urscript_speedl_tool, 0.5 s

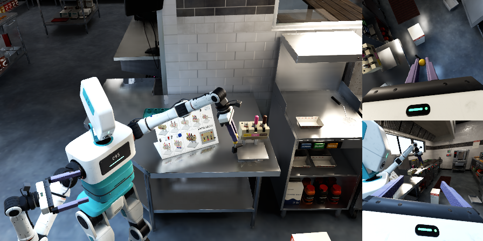R -450 954 934, 89 7 45, 42 23 -88, 128. L 245 1004 1300, 36 93 -11, -28 0 -96, 20. Base. Camera 1397, -2 56 83, 100 4 0

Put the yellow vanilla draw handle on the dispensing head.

speedl(in_tool([0.000, 0.000, 0.001, 0.00, 0.00, 0.00]), a=5) # right
rq_move(0) # right
speedl(in_tool([0.000, 0.000, 0.000, 0.00, 0.00, 0.00]), a=5) # left
rq_move(254) # left
set_base([0.272, 0.023, 0.328])
